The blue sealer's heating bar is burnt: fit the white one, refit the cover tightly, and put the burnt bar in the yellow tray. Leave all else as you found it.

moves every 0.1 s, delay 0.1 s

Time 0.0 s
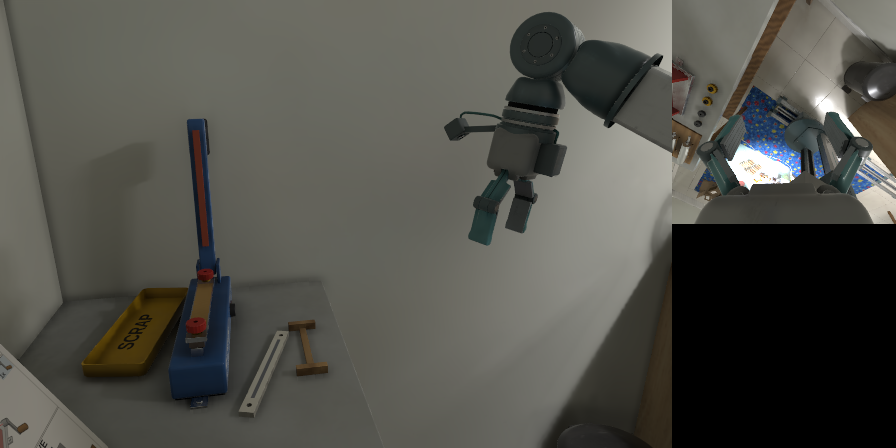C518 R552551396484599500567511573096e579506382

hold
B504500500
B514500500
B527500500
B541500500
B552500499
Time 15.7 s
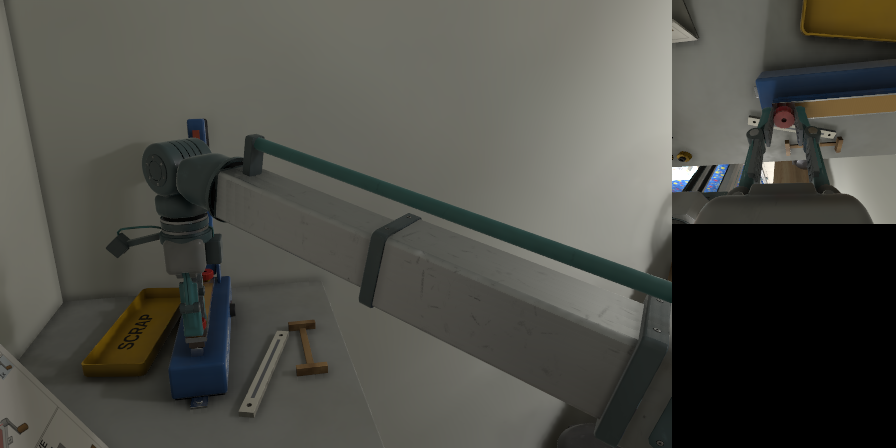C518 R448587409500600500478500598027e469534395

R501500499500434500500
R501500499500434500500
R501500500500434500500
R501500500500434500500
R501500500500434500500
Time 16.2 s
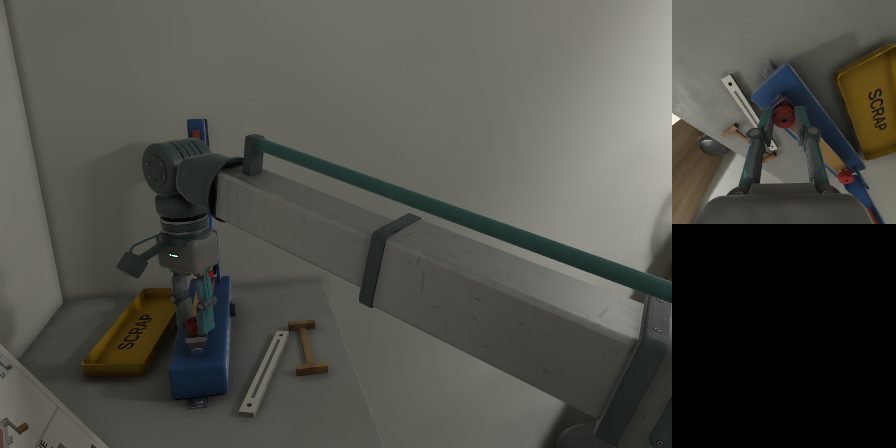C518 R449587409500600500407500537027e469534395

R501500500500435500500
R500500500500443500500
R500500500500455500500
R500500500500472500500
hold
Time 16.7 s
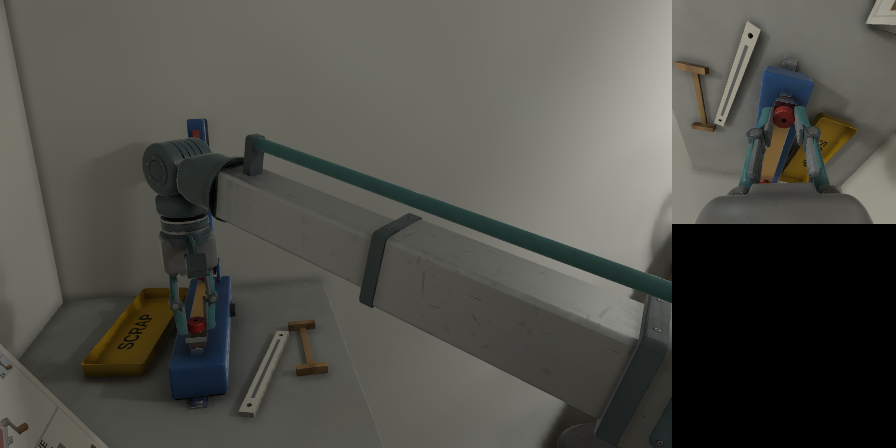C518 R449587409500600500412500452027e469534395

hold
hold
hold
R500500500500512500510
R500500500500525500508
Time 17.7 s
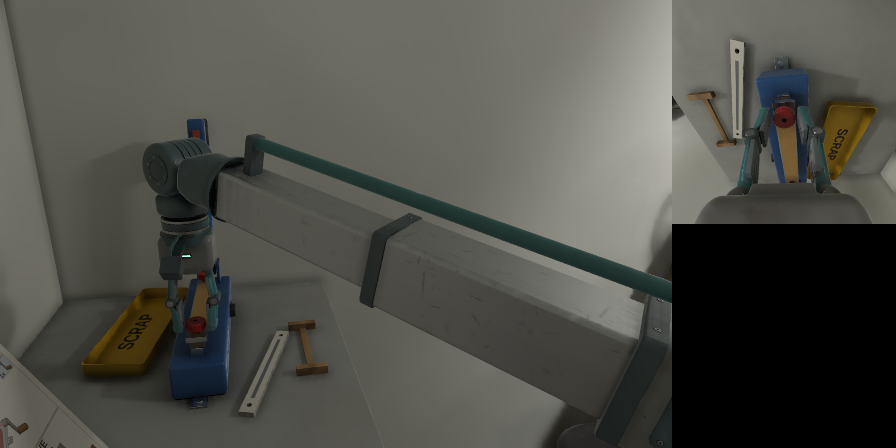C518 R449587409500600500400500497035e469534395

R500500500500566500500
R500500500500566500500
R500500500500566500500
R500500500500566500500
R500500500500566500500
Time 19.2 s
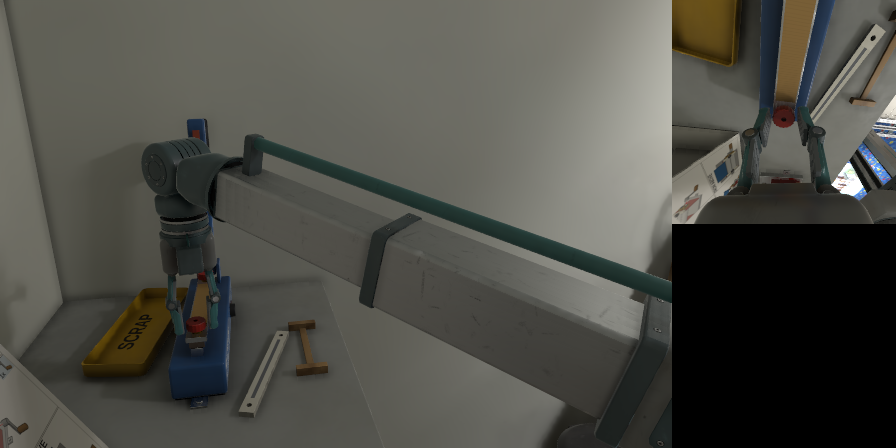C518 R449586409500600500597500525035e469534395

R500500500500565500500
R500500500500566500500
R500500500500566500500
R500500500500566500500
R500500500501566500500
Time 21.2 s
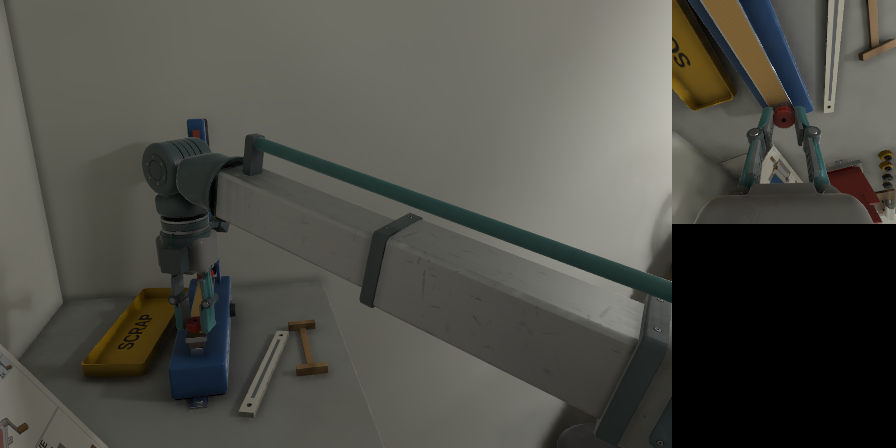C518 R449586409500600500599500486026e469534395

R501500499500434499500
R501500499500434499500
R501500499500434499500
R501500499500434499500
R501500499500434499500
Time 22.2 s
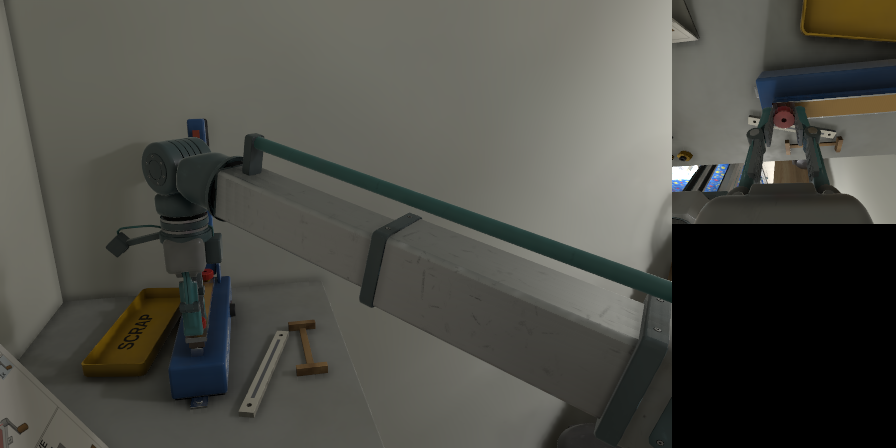C518 R448586409500600500478500598026e469534395

R501500499500434500500
R501500499500434500500
R501500500500434500500
R501500500500434500500
R501500500500434500500
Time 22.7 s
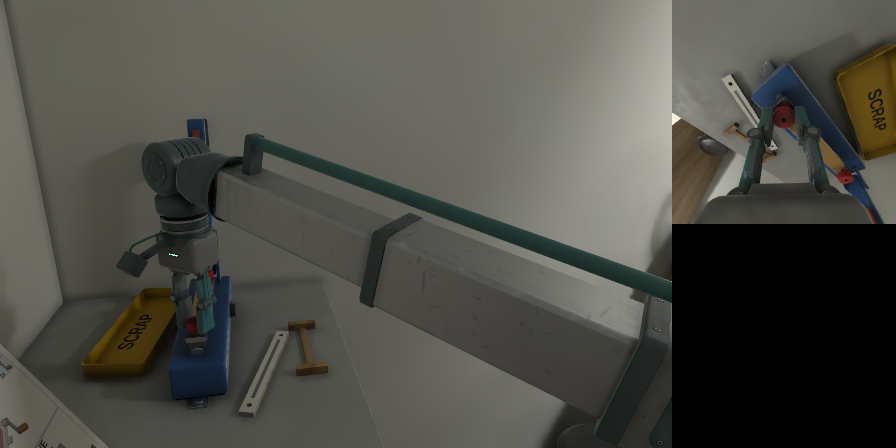C518 R449586409500600500407500537026e469534395

R501500500500435500500
R500500500500443500500
R500500500500455500500
R500500500500472500500
hold
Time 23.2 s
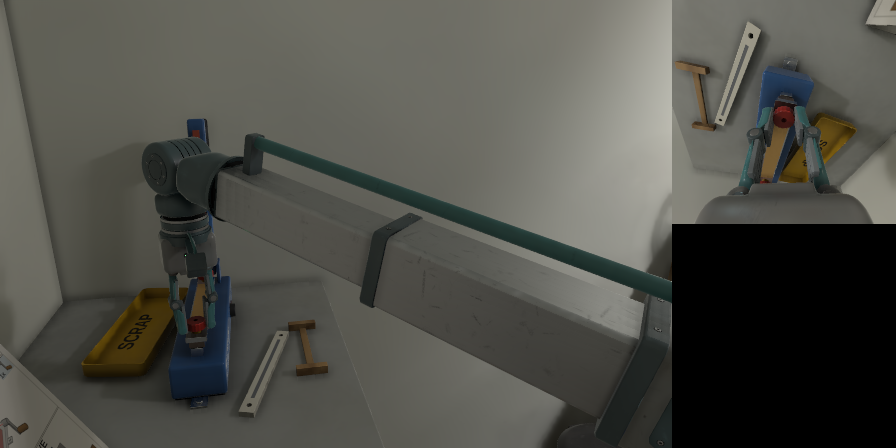C518 R449586409500600500412500452026e469534395

hold
hold
hold
R500500500500512500510
R500500500500525500508
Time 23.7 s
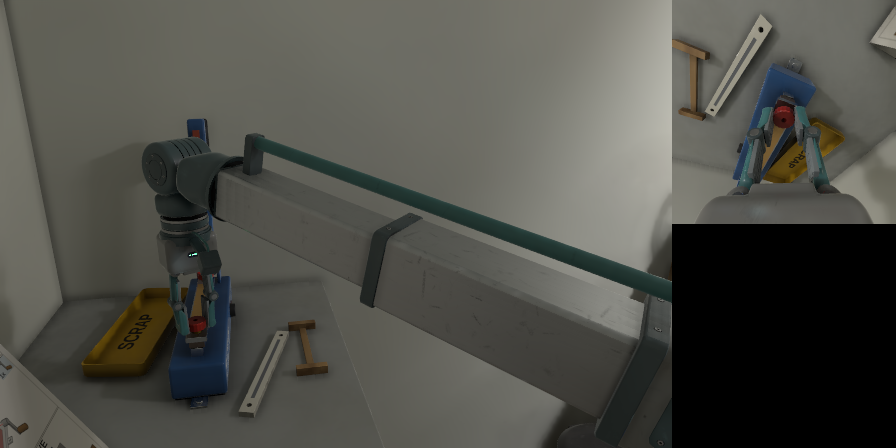C518 R449586409500600500419500442026e469534395

R500500500500543500500
R500500500500554500500
R500500500500562500500
R500500500500565500500
R500500500500566500500
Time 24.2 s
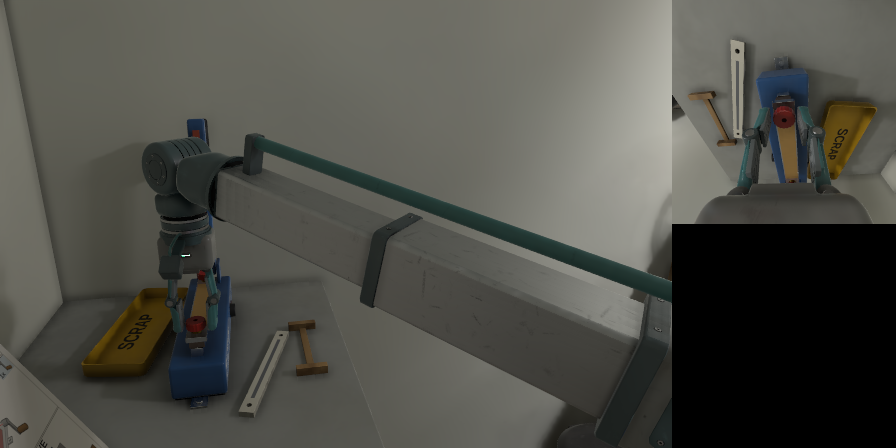C518 R449586409500600500400500497035e469534395

R500500500500566500500
R500500500500566500500
R500500500500566500500
R500500500500566500500
R500500500500566500500
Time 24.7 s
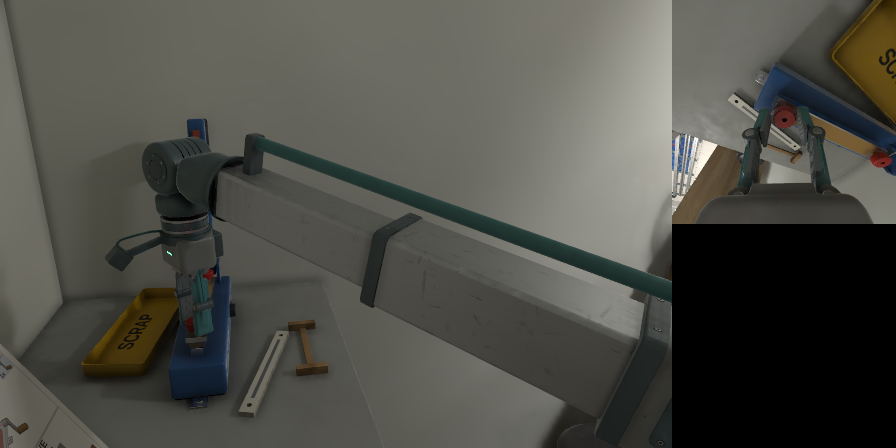C518 R449586409500600500441500581035e469534395

R500500500500566500500
R500500500500566500500
R500500500500566500500
R500500500500566500500
R500500500500565500500
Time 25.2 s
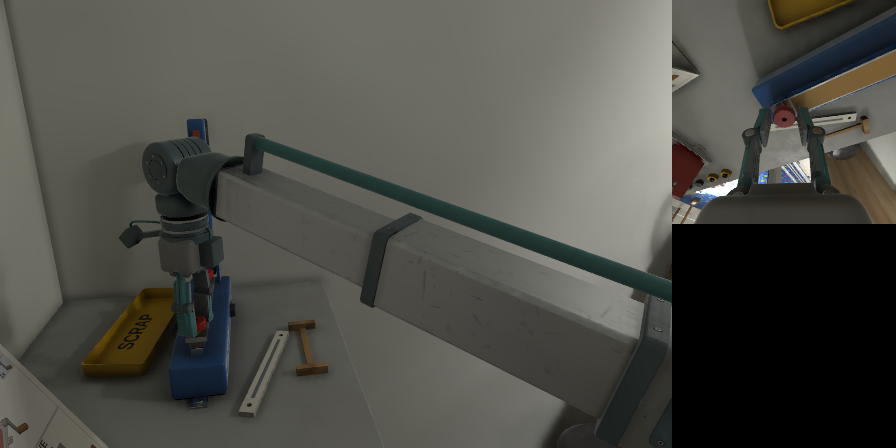C518 R449586409500600500534500594035e469534395

R500500500500565500500
R500500500500566500500
R500500500500566500500
R500500500500566500500
R500500500500566500500
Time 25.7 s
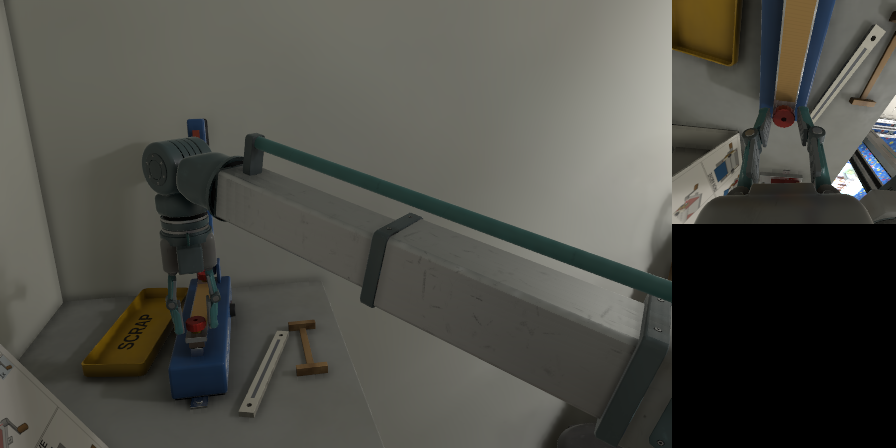C518 R449586409500600500597500526035e469534395

R500500500500566500500
R500500500500566500500
R500500500500566500500
R500500500500566500500
R500500500500566500500
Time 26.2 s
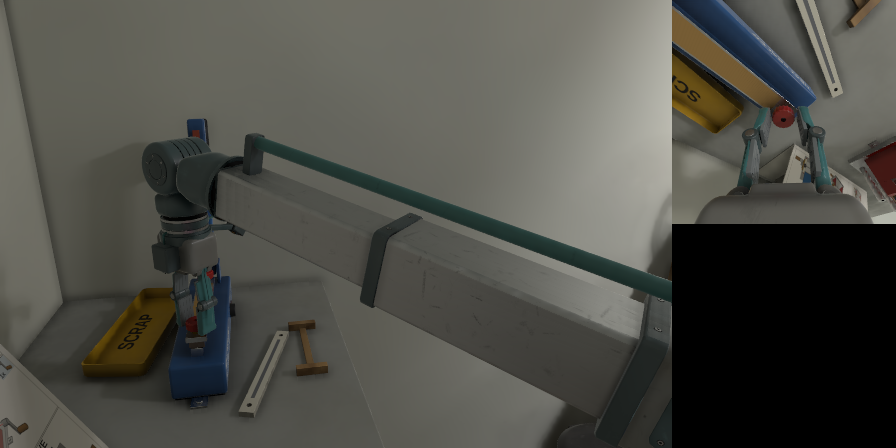C518 R449586409500600500576500435035e469534395

R500500500500564500500
R500500500500556500500
R500500500500543500480
R500500500500516500500
R500500500500489500500
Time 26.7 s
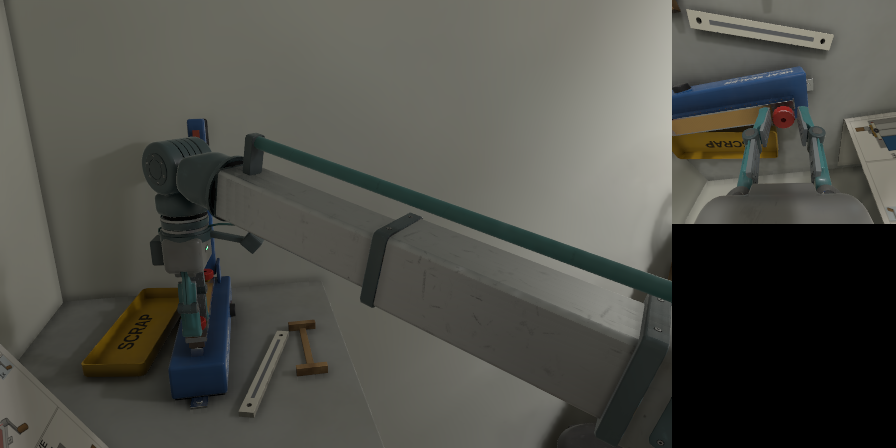C518 R449586409500600500499500400035e469534395

R500500500500463500500
R500500500500447500500
R500500499500438500500
R500500499500435500500
R500500499500434500500
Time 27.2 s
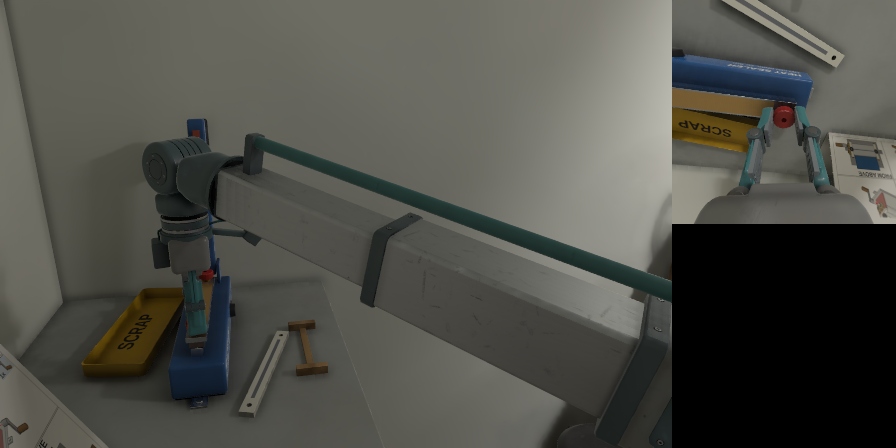C518 R449586409500600500544500410026e469534395

R500500499500434500500
R500500499500434500500
R500500499500434500500
R500500499500434500500
R500500499500434500500
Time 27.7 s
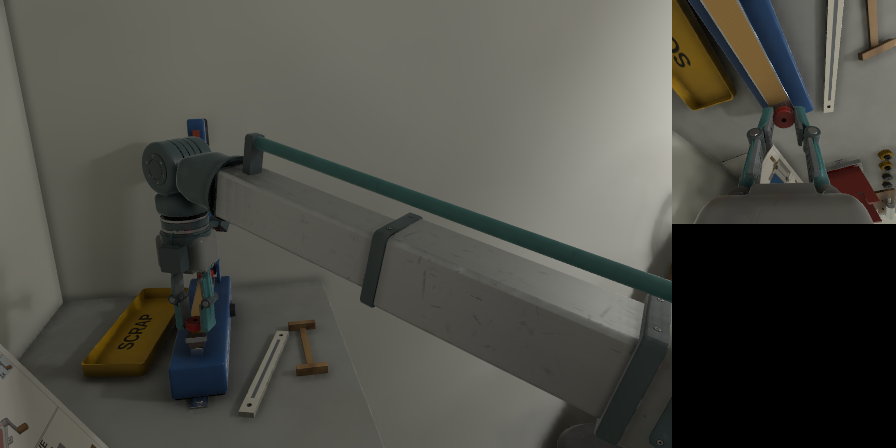C518 R449586409500600500599500486026e469534395

R501500499500434500500
R501500499500434500500
R501500499500434499500
R501500499500434499500
R501500499500434499500
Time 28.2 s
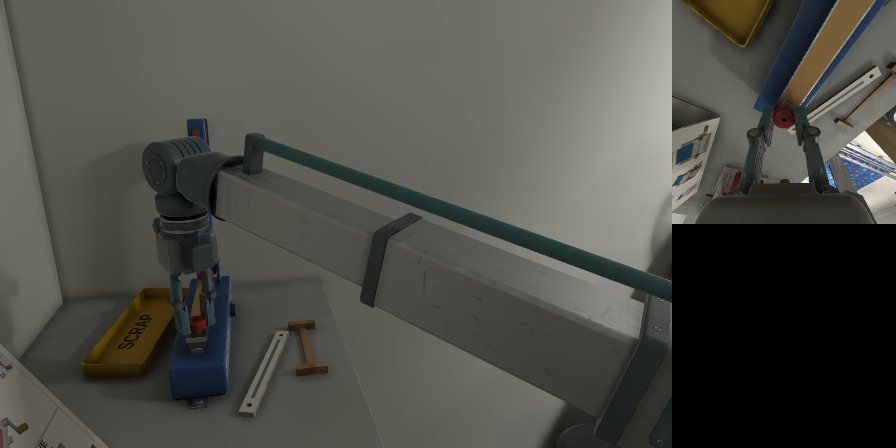C518 R448586409500600500568500573026e469534395

R501500499500434499500
R501500499500434499500
R501500499500434499500
R501500499500434500500
R501500499500434500500
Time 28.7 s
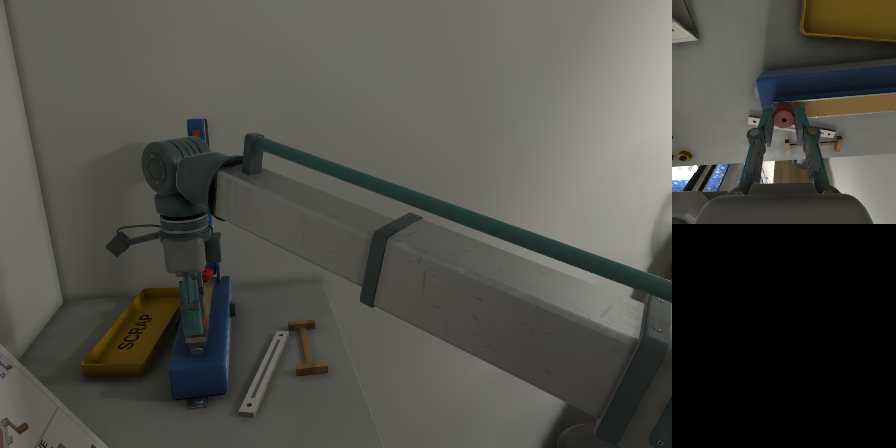C518 R448586409500600500478500598026e469534395

R501500499500434500500
R501500500500434499500
R501500500500434499500
R501500500500434500500
R501500500500434500500
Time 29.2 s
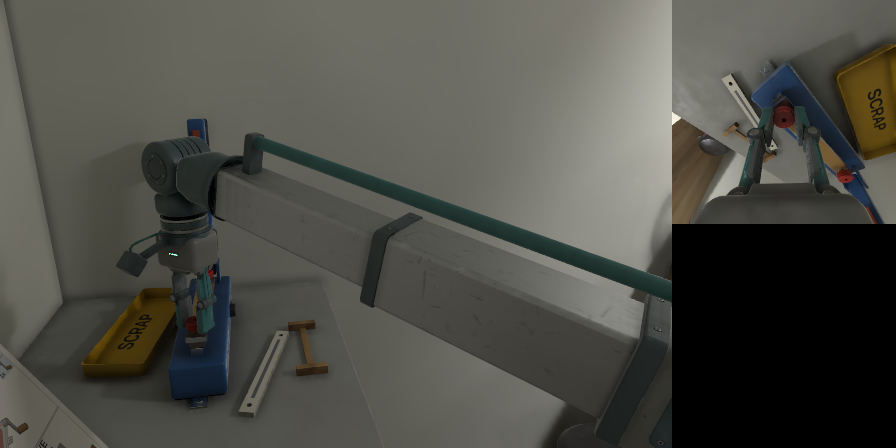C518 R449586409500600500407500537026e469534395

R501500500500435500500
R500500500500443499500
R500500500500455499500
R500500500500472499500
hold
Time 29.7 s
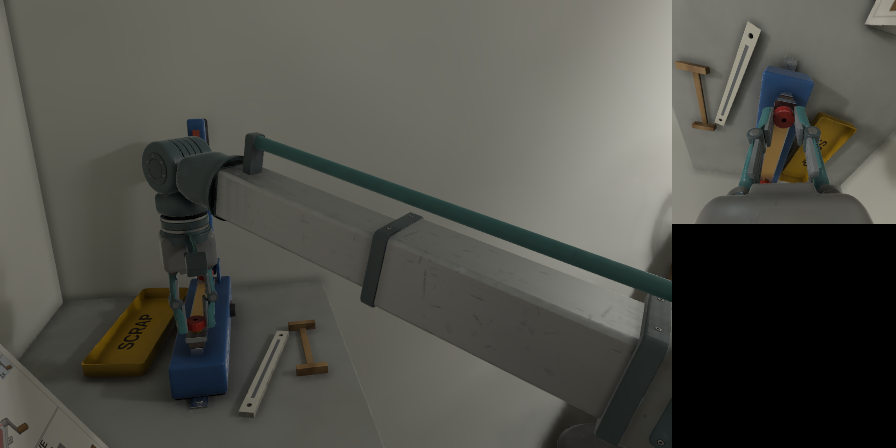C518 R449586409500600500412500452026e469534395

hold
hold
R500500500500500500500
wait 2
R500500500500512500510
R500500500500525500509
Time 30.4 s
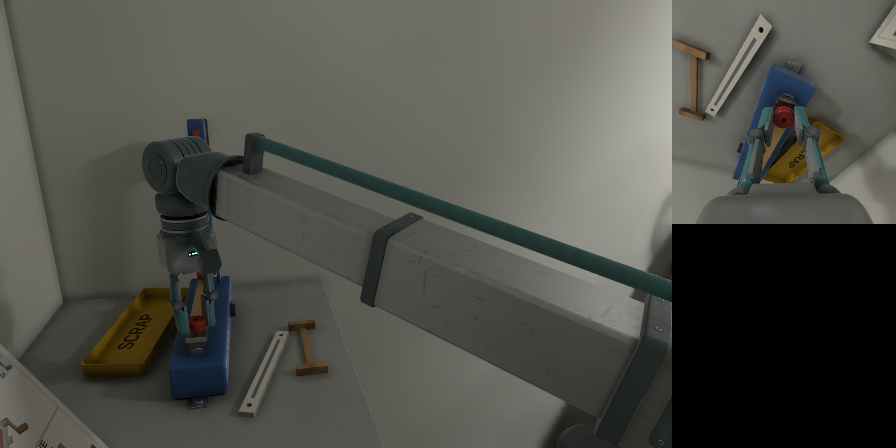C518 R449586409500600500419500442026e469534395

R500500500500543500500
R500500500500554500500
R500500500500562500500
R500500500500565500500
R500500500500566500500
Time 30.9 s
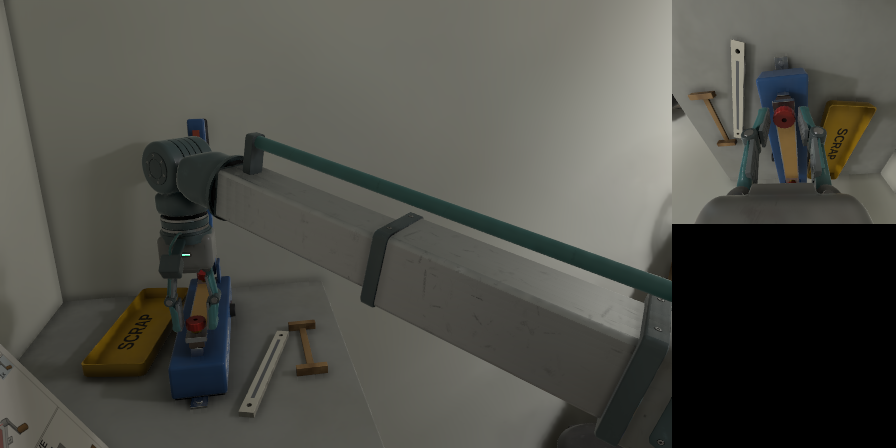C518 R449586409500600500400500498036e469534395

R500500500500566500500
R500500500500566500500
R500500500500566500500
R500500500500566500500
R500500500500566500500
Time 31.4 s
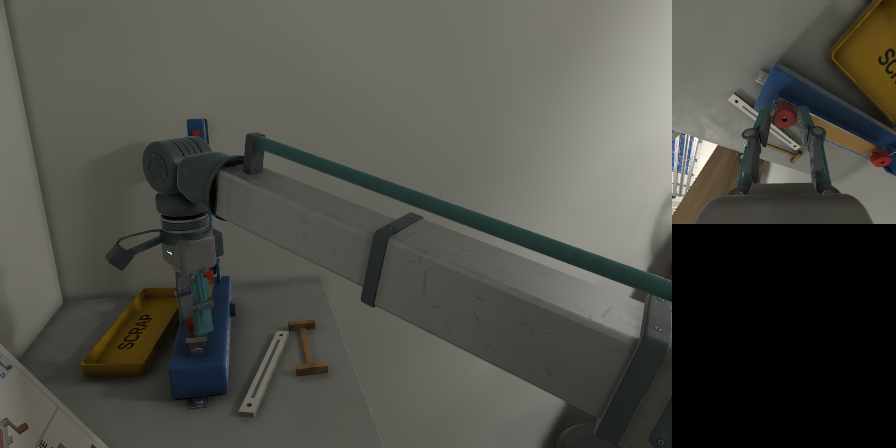C518 R449586409500600500442500581035e469534395

R500500500500566500500
R500500500500566500500
R500500500500566500500
R500500500500565500500
R500500500500565500500
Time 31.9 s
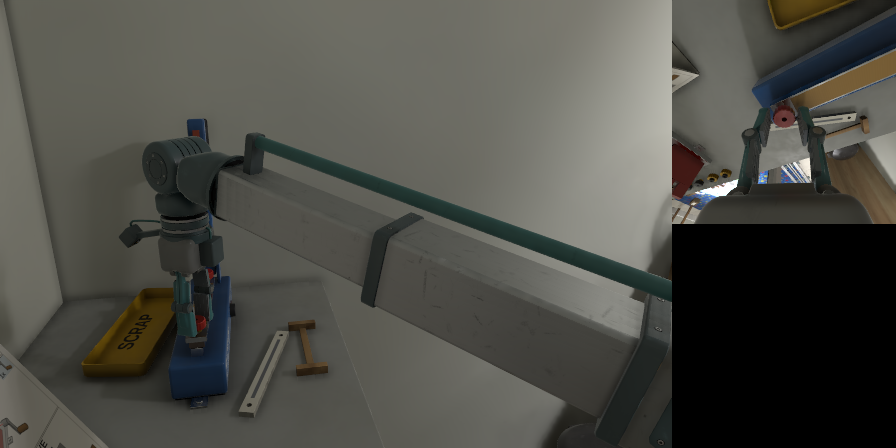C518 R449586409500600500534500594035e469534395

R500500500500566500500
R500500500500566500500
R500500500500566500500
R500500500500566500500
R500500500500566500500
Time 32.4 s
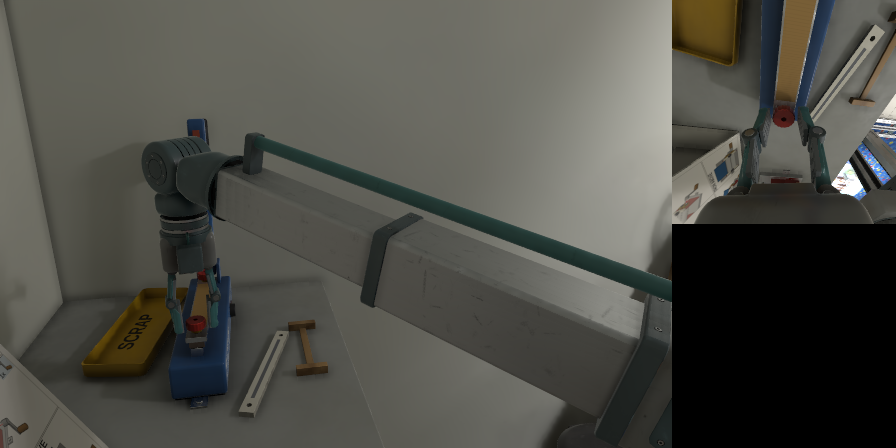C518 R449586409500600500597500526035e469534395

R500500500500566500500
R500500500500566500500
R500501500500566500500
R500501500500566500500
R500500500500566500500
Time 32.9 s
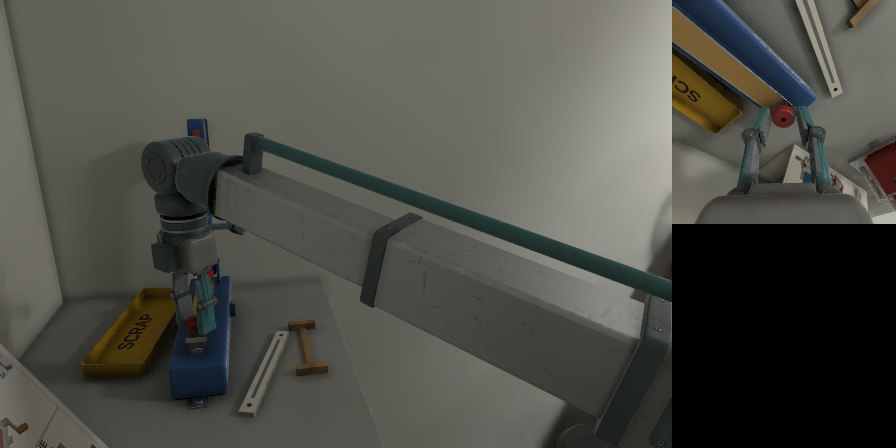C518 R449586409500600500576500435035e469534395

R500500500500564500500
R500500500500556500500
R500500500500543500480
R500500500500516500500
R500500500500489500500
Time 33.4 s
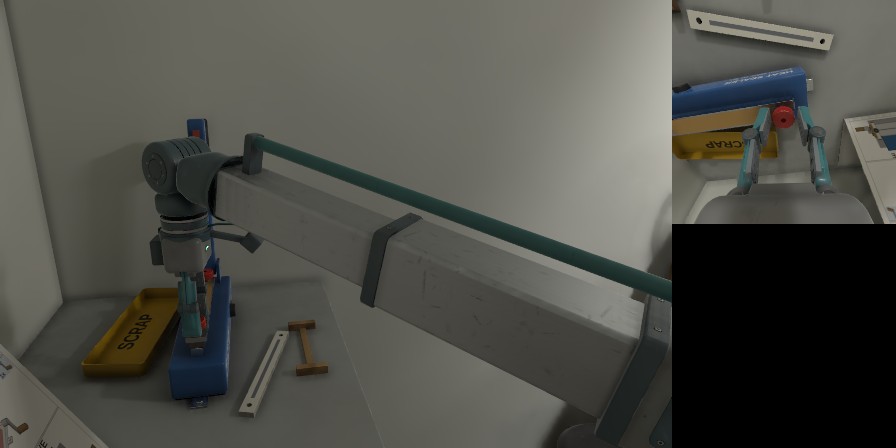C518 R449586409500600500499500400035e469534395

R500500499500463500500
R500500499500447500500
R500500499500438500500
R500500499500434500500
R500500499500433500500
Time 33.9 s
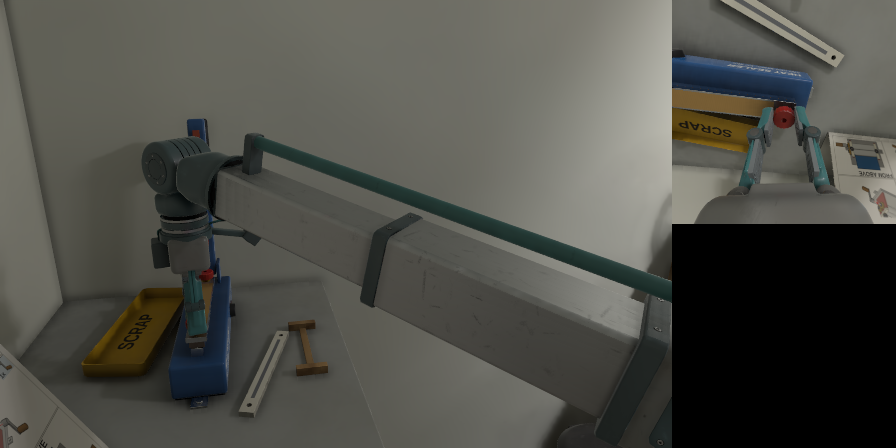C518 R449586409500600500544500410026e469534395

R500499499500433500500
R500499499500434500500
R500499499499434500500
R500499499499434500500
R501499499499434500500
